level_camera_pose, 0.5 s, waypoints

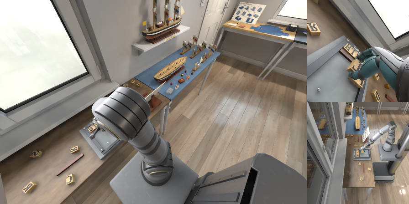R -303 619 331, 0 100 0, -75 0 67, 34, tips 12 15 104, 18 61 106, 4 61 105. Base. Head -48 50. Camera 697, 0 76 65, 100 0 0
R424655333500600500425500567034t500500500i500500500m500500500 B500500500 E500500

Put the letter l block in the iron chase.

R425664333498600501422498562018t501509499i500495499m500497499
